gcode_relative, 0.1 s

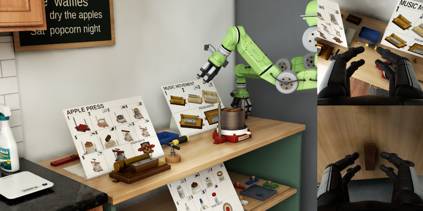R 642 -328 44, -1 0 -100, 95 -30 0, 50, tips 18 -33 147, 18 33 146, -18 33 147, -18 -33 147. L 574 283 336, 62 7 -78, 9 -100 -2, 27, tips 18 22 146, 18 -21 146, -18 -21 146, -18 21 147. Base. Camera -361 2073 592, 55 -82 -19, -83 -55 -4

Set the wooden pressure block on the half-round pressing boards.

T1 G91 G1 X-0.8 Y-0.2 Z-5.8 A0.0 B0.0 C0.0 S49.8
T2 G91 G1 X0.0 Y0.0 Z0.0 A0.0 B0.0 C0.0 S26.5
